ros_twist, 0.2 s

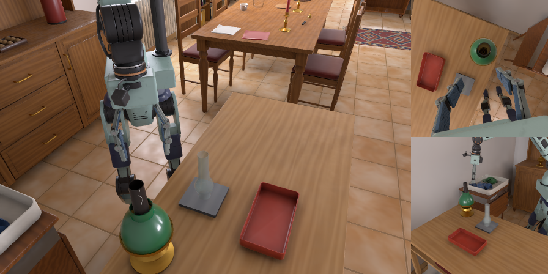R 633 30 1117, 13 0 -99, 0 -100 0, 86. Camera 1181 65 1560, -78 16 -61, 21 98 -2

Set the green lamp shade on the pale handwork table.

twist: {linear: {x: 0.175, y: -0.103, z: -0.006}, angular: {x: -0.01, y: -0.11, z: 0.00}}
gripper: {position: 0.082}
